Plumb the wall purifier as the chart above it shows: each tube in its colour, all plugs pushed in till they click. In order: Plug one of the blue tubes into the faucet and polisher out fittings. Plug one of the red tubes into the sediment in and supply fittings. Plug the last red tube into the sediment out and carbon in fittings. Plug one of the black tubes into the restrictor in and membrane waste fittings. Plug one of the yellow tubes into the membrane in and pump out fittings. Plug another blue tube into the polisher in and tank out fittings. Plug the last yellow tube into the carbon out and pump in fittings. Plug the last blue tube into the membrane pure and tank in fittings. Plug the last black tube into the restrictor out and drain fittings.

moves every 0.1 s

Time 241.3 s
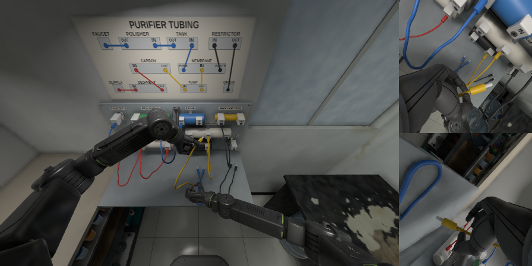C543 R492664326461519590415530457014t514521591i514559592m506536563r492534555l482533550e587617262 L501603338590544502543413474000t514468590i516454592m505462553r491464547l482465543e411586292 E500544

R495504514
R495502511
R496500507
hold
hold
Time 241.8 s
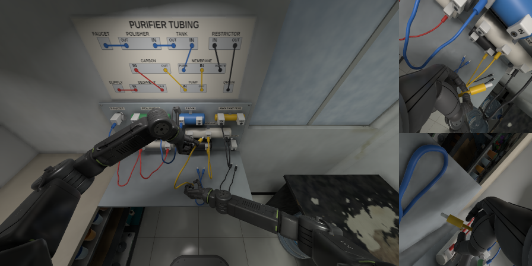C543 R490664329462520590414530458014t514521591i514559592m506536563r492534555l482533550e584617265 L501603338590544502543413474000t514468590i516454592m506462553r491464547l482465543e411586292 E500544

hold
hold
hold
hold
R501501499t500504500i500495500
hold
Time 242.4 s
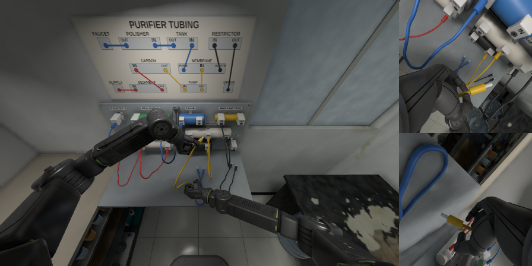C543 R490664329462520590414530458014t514521591i514558592m506536563r492534555l482533550e584617265 L501603338590544502543413474000t514468590i516454592m506462553r491464547l482465543e411586292 E500544

Ri500495500
Rt500502500i500495500
Rt500502500i500495500
Rt500502500i501495500
Rt500503500i501495500
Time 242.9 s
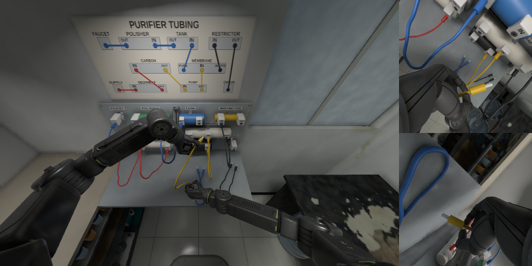C543 R490665329462520590414530458004t514526591i515549592m506536563r492534555l482533550e584617265 L501603338590544502543413474000t514468590i516454592m506462553r491464547l482465543e411586292 E500544

Rt500503500i501495500
Rt500503500i500495500
Rt500504500i500495499 L500501496
Rt500505499i501495498 L498508485500500497500e487499492
R500498499t500505499i501494498 L495517471500500494500e478508479
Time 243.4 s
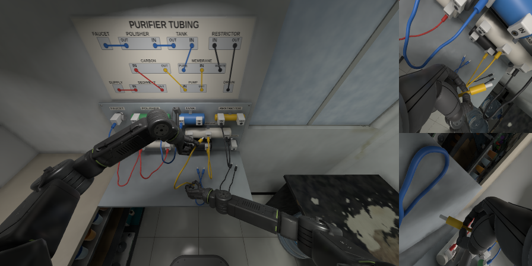C543 R490665329462520590414530458000t514529592i516545593m506536563r492534555l482533550e584617265 L501604337590543502542413474000t514468590i516454592m506462553r491464547l482465543e410586291 E500544

Rt500505497i501494497 L489529458501500490500
R497499498501499500500t502514492i503487491m500500498r500500498l500500498 L485538452501500487500
R486502493505493500500t503517490i504484488m500500497 L478547457501498486500
R473504487511485499500t502517490r500500497l501500498 L473551468500496486500
R462504483516477499500m500500497l501501498 L467553487500493487500
